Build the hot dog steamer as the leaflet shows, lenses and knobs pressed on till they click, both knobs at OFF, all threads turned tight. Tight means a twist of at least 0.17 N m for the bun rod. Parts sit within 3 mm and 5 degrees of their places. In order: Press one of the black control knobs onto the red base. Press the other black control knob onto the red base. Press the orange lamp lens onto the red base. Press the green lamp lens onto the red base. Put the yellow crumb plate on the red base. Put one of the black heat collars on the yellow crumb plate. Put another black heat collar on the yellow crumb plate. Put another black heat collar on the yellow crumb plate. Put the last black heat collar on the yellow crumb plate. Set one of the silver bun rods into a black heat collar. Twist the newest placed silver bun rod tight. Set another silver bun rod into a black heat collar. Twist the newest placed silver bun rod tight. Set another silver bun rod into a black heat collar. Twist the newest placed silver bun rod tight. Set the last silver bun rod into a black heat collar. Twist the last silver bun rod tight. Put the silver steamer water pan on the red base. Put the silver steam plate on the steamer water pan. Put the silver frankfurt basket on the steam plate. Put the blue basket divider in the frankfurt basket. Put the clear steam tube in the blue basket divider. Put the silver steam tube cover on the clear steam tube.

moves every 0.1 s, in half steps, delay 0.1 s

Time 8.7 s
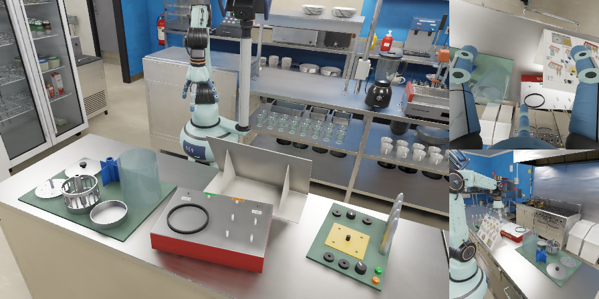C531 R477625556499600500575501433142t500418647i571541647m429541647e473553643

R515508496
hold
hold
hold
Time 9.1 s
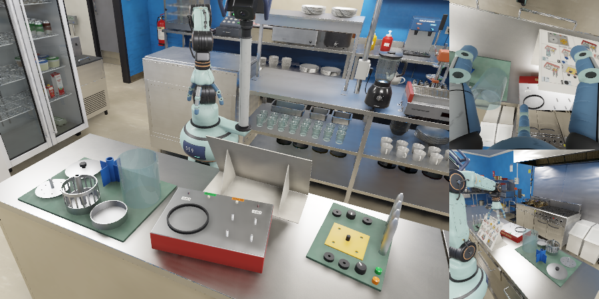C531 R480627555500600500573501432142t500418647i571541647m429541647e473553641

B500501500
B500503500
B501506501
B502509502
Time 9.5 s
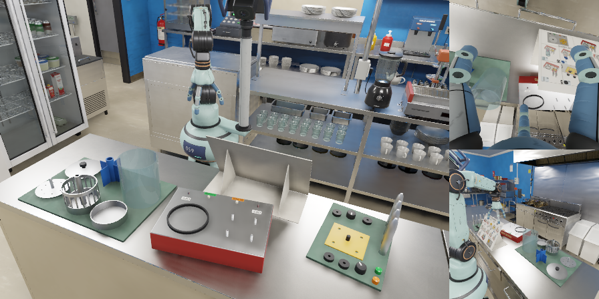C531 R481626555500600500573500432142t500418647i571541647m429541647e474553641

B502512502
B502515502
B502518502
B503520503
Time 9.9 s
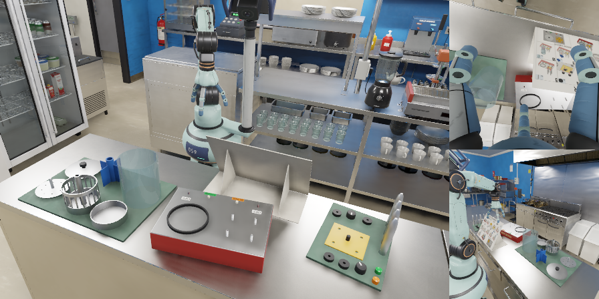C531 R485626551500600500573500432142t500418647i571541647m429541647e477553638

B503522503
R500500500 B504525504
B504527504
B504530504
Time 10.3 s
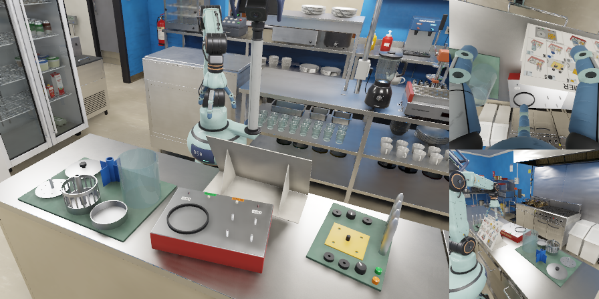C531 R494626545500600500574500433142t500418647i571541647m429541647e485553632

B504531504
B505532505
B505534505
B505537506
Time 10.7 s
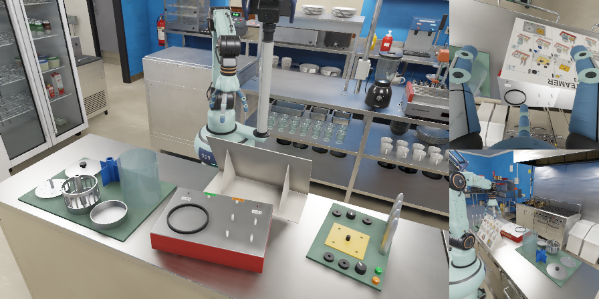C531 R506626537500600500575500434142t500418647i571541647m429541647e496553624

B505538506
B506538506
R500500500 B506539505
B506540505
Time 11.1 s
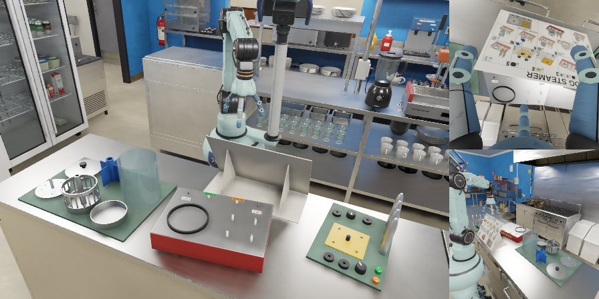C531 R521626527500600500576501435142t500418647i571541647m429541647e509553614

B506540506
B506540506
B505539506
B505540506
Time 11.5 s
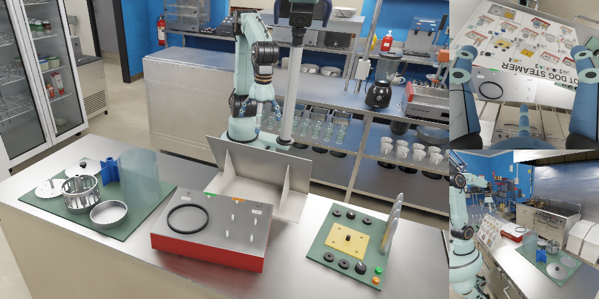C531 R537627516500600500577501436142t500418647i571541647m429541647e523553603

B506539506
B506539505
B505537505
B505536505
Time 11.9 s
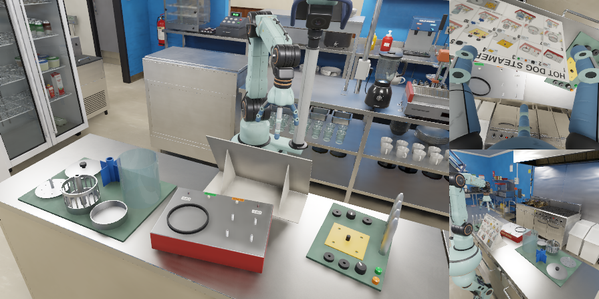C531 R552627507500600500578501438142t500418647i571541647m429541647e537553593

B505535505
B505532505
B505531505
B504530504
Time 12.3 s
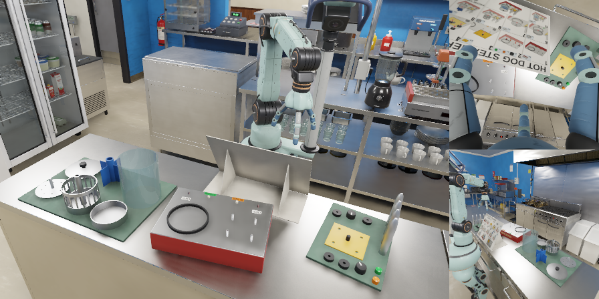C531 R566627499500600500579501439142t500418647i571541647m429541647e549553585

B504529504
B504526504
B503523504
B503521503
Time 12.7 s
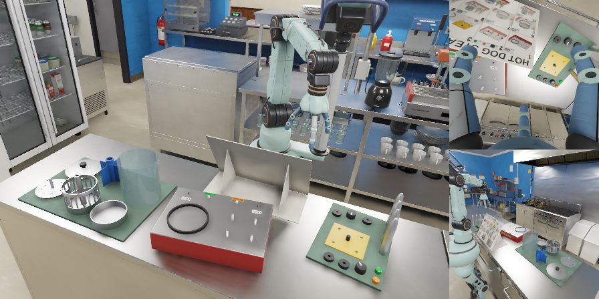C531 R577627492500600500580501440142t500418647i571541647m429541647e560553578

B503518502
B502516502
B501512502
B501510502
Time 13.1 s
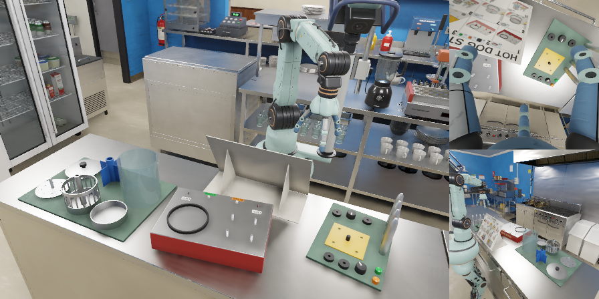C531 R584627488500600500580501441142t500418647i571541647m429541647e567553573

B501507501
B501504500
hold
hold
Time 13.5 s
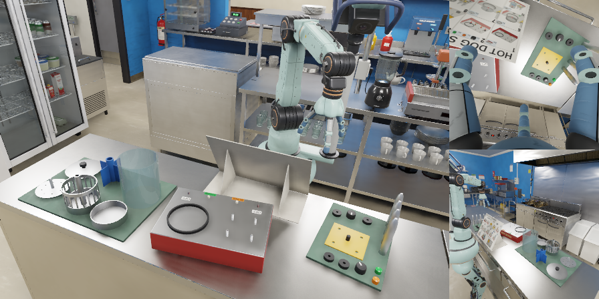C531 R587627487500600500581501441142t500418647i571541647m429541647e569553572

hold
hold
hold
R517508500
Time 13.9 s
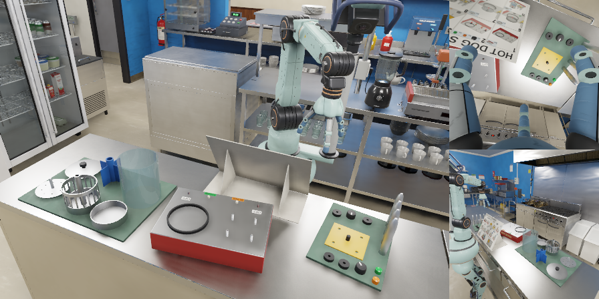C531 R586626487500600500581500441142t500418647i571541647m429541647e569553572

R536518500
R560530497
R580540497
R592546497
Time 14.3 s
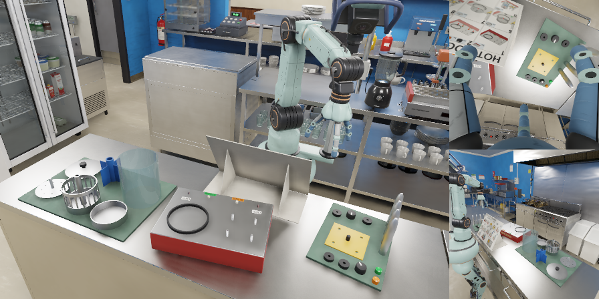C531 R596631487499600500580501441142t500418647i571541647m429541647e570553569

R596548498
R593546498
R586544498
R564532498
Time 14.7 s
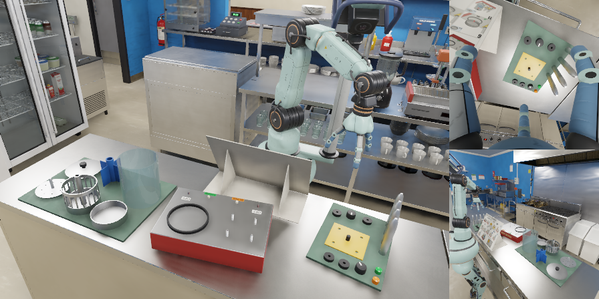C531 R616641486499600500581501441142t500418647i571541647m429541647e574554560

R544522499
R522510500
hold
hold
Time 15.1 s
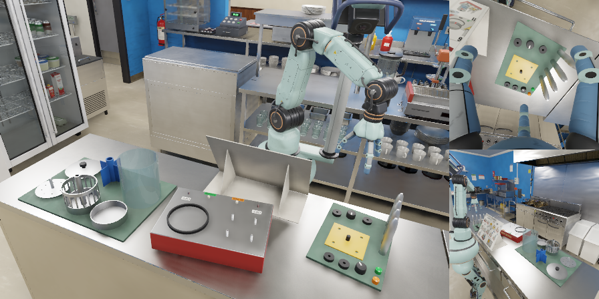C531 R624646486499600500581501441142t500418647i571541647m429541647e578555555

hold
R499510484500494500500t500505500i495497500m505497500
R497522469500484500500t500512500i490494500m510494500
R493538449500474500500t500511500i490494500m510494500
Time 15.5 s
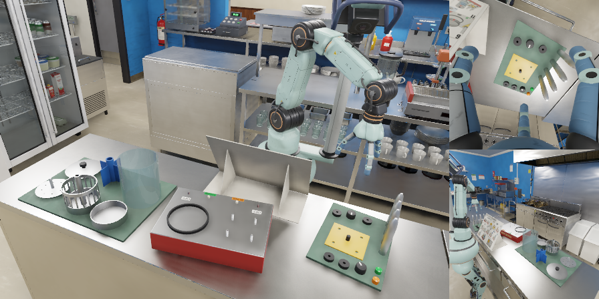C531 R624647484500600500582501443140t500422647i567539647m433539647e579555554

R490552433500466500500t500509499i491495499m509495499
R490560423498462499500t500506500i491495500m509495500
R489564417498456499500t500505500i490495500m510495500
R489564417498456499500t500506500i490494500m510494500
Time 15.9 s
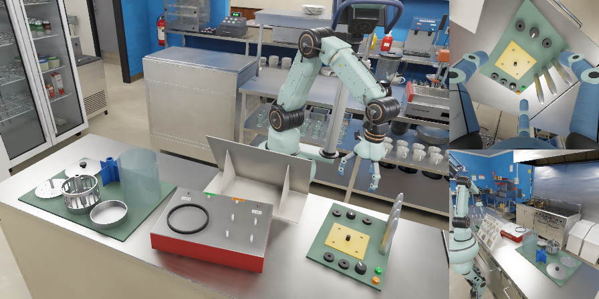C531 R622658470500600501594500467112t500434647i555532647m445532647e584559542

R489564417498456499500t500507500i490494500m510494500
R489564417499456502500t500508500i490494500m510494500
R489562417497458501500t500508500i490494500m510494500
R490564418498456499500t500508500i490494500m510494500
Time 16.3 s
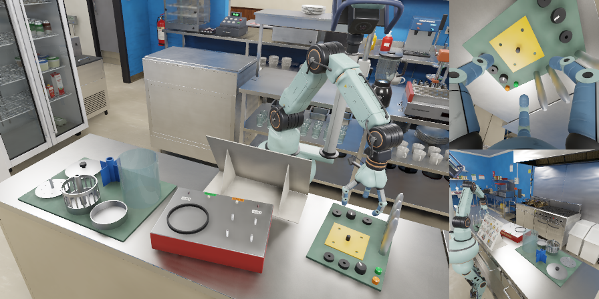C531 R619672452500600501600500499087t500443647i542524647m458524647e588568525

R489564417498456499500t500509500i490494500m510494500
R490564416497456501500t500509500i491495500m509495500
R489562417497458501500t500511500i495497500m505497500
R490558423498460499500t500512500i496498500m504498500
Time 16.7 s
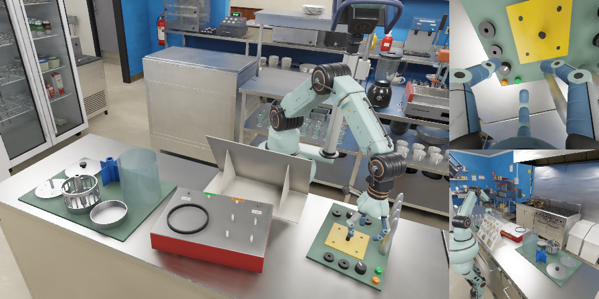C531 R617686434500600501595500532062t500454647i531518647m469518647e591581508

R491554431498464499500t500505500
R493542447497472501500t500509497i486492495m514492495
R495526465497482501500t500505500i499500500m501500500
R499512484497490501500t500510498i490494497m510494497
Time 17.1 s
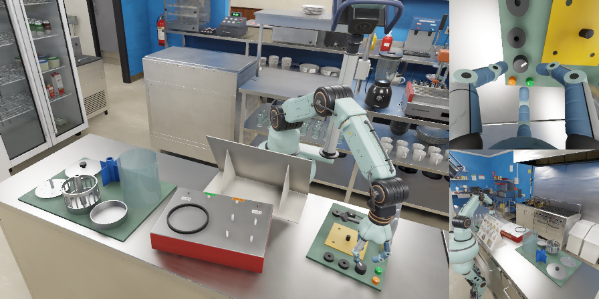C531 R615696421500600501585500553042t500466645i523513645m477513645e592596497

R501504496t500500501i506504502m494504502
R501500498500500500500i506503501m494503501
hold
R500500500
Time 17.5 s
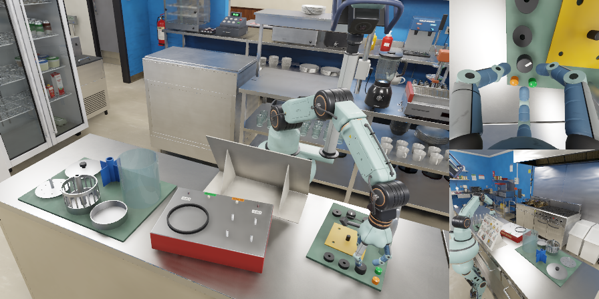C531 R615697419500600500583500556047t500468646i527515646m473515646e592598495

R499502502
R499510502
R499522502
R499534502
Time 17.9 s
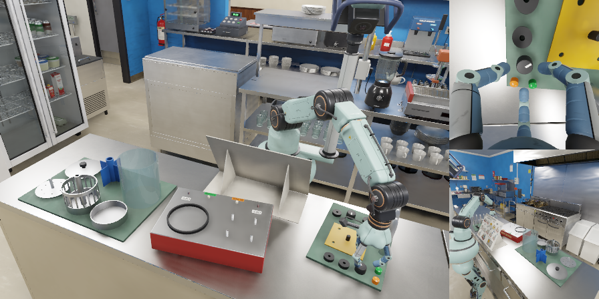C531 R615699419500600500583500555050t500467646i529516646m471516646e592599495

R500540500
R500536500
R500526500
R500514500
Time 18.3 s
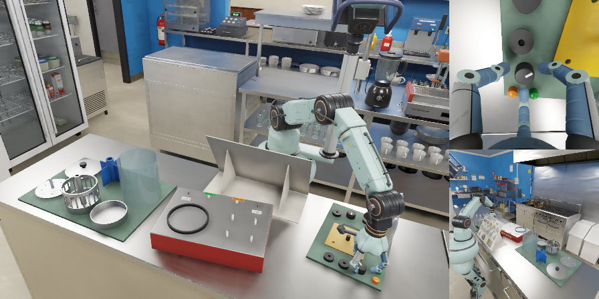C531 R615706420500600500583500555050t500467646i529516646m471516646e593602493

hold
hold
Rt500504500i496498500m504498500
hold
Rt500504500
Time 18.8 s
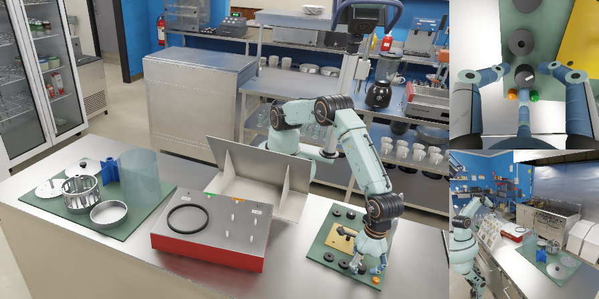C531 R615708420500600500583500555046t500469646i527515646m473515646e593603493

Rt500504500i496498500m504498500
Rt500504500i496498500m504498500
Rt500504500i496498500m504498500
Rt500504500i496498500m504498500
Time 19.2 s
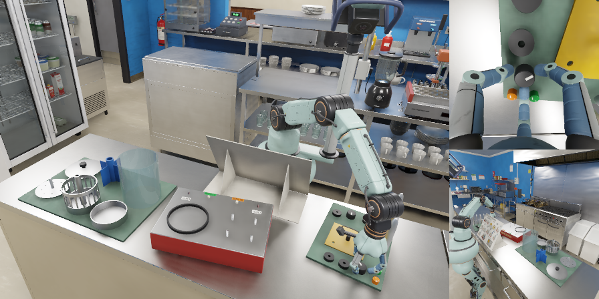C531 R615708420500600500583500555036t500474646i522513646m478513646e593603493

Rt500504500i496498500m504498500
Rt500504500i496498500m504498500
Rt500505498i493496497m507496497
Rt500517492i479487487m521487487
Rt500527484i467480475m533481475
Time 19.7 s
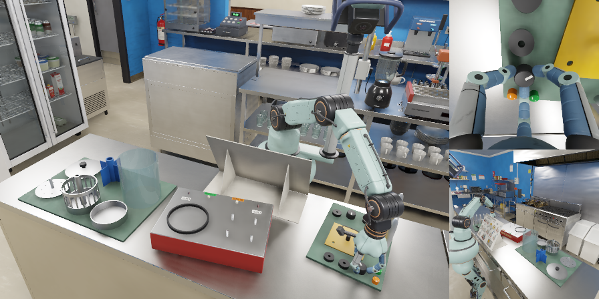C531 R615708420500600500583500555029t500478646i519512646m481511646e593603493

R500498500t500529482i465480472m535480472
R500484500i466480474m534480474
R496472502500502500500t500528483
R483464510500514500500t500527484
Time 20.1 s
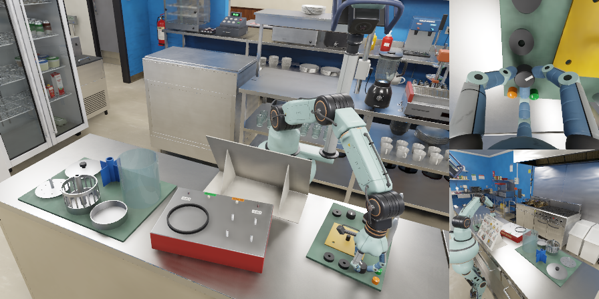C531 R615705420500600500583500555026t500480645i518511645m482511645e593602493

R464462521500528500500
R437464535500546500500
R419466544500560500500
R407468550500566500500
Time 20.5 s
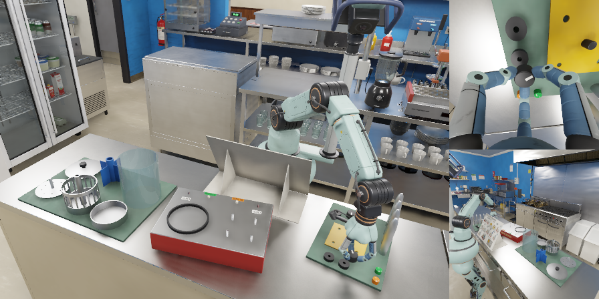C531 R605698425500600500595500532026t500480645i518511645m482511645e588593498

R406472552502566501500
R406476552502570501500
R405478551502570501500
R405478551502568501500
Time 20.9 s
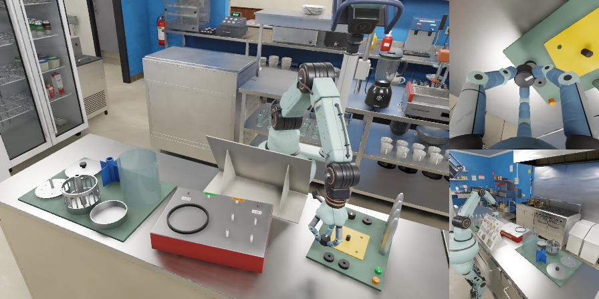C531 R585692436500600500598500481026t500480645i518511645m482511645e577581507

R406476552502568501500
R405478554502570501500
R406480552500568500500
R405480551500568500500
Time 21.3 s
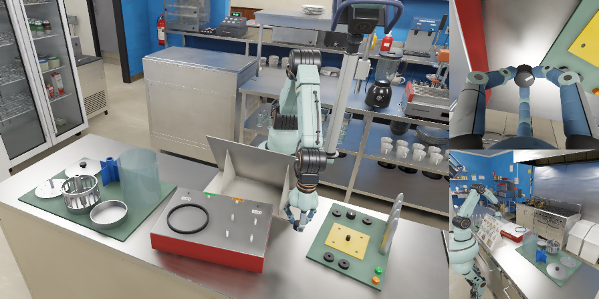C531 R564687448500600500576500435026t500480645i518511645m482511645e568572516

R406480549502568501500
R404482548502568501500
R404484548502566501500
R402486547502566501500
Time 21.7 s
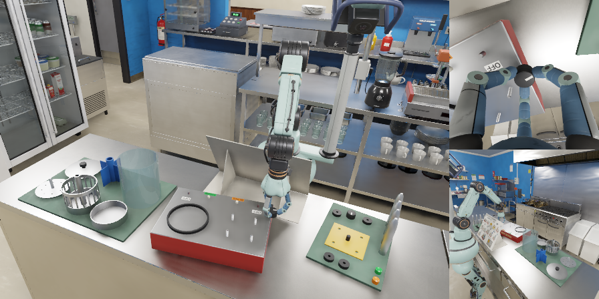C531 R543683458500600499534499406026t500480645i518511645m482511645e560567525

R402488544502568501500
R399490545502568501500
R397490544502568501500
R399490542502568501500
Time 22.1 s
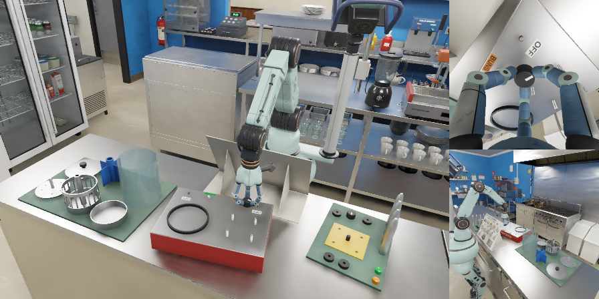C531 R521681468501600500483500401026t500480645i518511645m482511645e553566530

R400492540501566503500
R400492540501566503500
R399492542500568500500
R397492541500568500500
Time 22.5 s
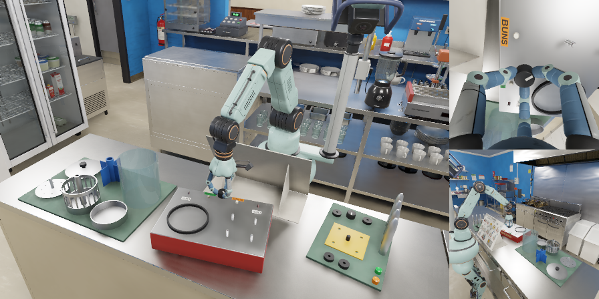C531 R499679477500600500437500422026t500480645i518511645m482511645e545566533

R401492539502566501500
R406494538501562503500
R413494535501558503500
R432494529502544501500
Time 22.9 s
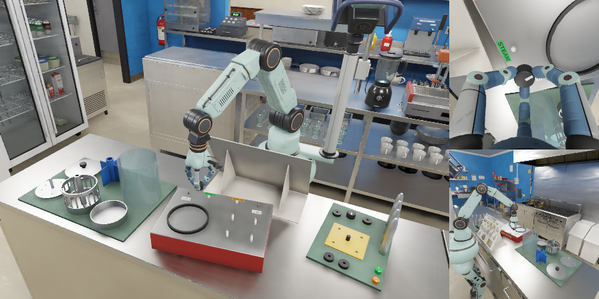C531 R478677486500600500408500461026t500480645i518511645m482511645e535569535

R456496518502528501500
R478498507499514502500
R494500501
hold
